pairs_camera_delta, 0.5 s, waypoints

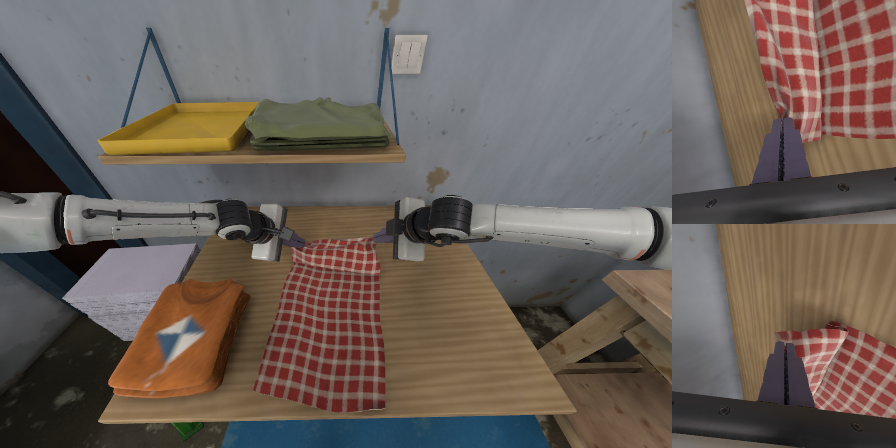R 118 38 612, -27 18 95, -9 97 -21, 2. L -107 55 656, 34 24 91, -10 97 -22, 3. Base. Head 0 40. Camera 1385, 0 -77 -64

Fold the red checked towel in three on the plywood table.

R: position x=+5 y=-19 z=+25 rotation rx=+1.8 ry=+0.8 rz=+0.0 grip=-2 | L: position x=+4 y=-23 z=+23 rotation rx=+2.5 ry=+1.7 rz=-0.7 grip=+1
